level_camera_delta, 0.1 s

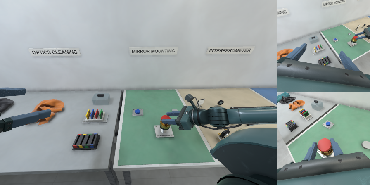R 140 410 360, -68 56 47, 57 1 82, 45. L -293 192 224, 34 48 81, 84 24 -49, 110. Base. Camera 528, 0 58 81, 100 0 0

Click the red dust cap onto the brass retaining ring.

R501506500500500500492 L500500500 B500500500
